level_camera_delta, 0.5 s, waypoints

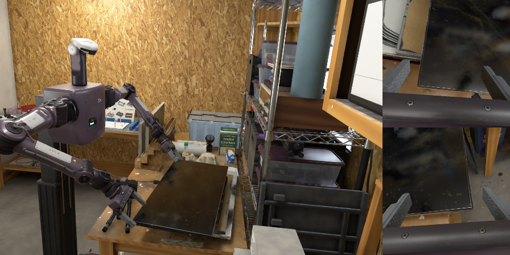R -182 686 1119, 72 69 3, -19 24 -95, 110. L -44 686 1743, 65 70 -31, -19 -24 -95, 110. Base. Camera 861, 1 27 96, 100 -6 0

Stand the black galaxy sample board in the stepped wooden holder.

R560517455555494509460 L569517519452504529460 B500500500
